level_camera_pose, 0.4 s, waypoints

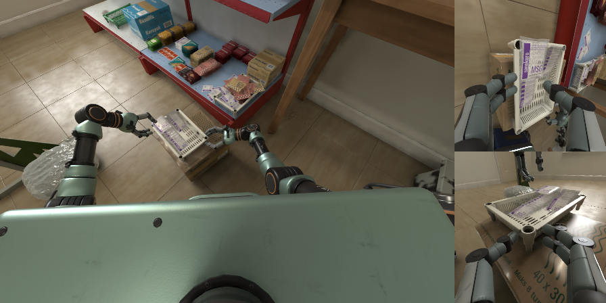R -99 683 399, -96 27 2, 2 -1 100, 39, tips 0 -29 146, 12 28 147, -12 27 146. L -369 612 426, 41 82 40, 59 -57 57, 42, tips 0 30 146, 12 -29 147, -12 -29 147. Camera 904, 0 90 43, 100 0 0
R475671350404527502502499600039t500500500i500500500m500500500 L408653357541582540559443557042t500500500i500500500m500500500

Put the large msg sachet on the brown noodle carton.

R474672351404528503500492600047t500496500i500504500m500504500
